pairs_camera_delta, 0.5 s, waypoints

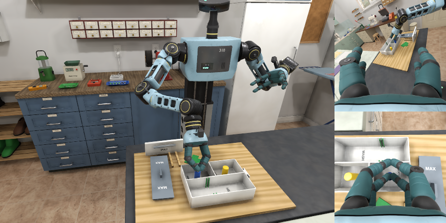R 112 198 687, 10 97 -23, -99 7 -15, 0, tips 19 -4 130, 19 7 131, -19 6 131, -19 -5 131. L 454 -119 875, -72 52 -47, -54 2 84, 112, tips 19 66 131, 19 -66 131, -19 -66 131, -19 66 131. Base. Camera 571, 0 -89 -45

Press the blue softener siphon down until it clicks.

R: position x=+1 y=+18 z=+10 rotation rx=+0.5 ry=+0.0 rz=+0.0 thumb thumb_x=+0 thumb_y=+6 thumb_z=-4 index index_x=+0 index_y=-11 index_z=-6 middle middle_x=+0 middle_y=-12 middle_z=-7 ring ring_x=+0 ring_y=+11 ring_z=-7 | L: position x=+0 y=+1 z=-1 rotation rx=+0.1 ry=+0.0 rz=+0.0 | base forward=+0 left=+0 turn_left=+0.0
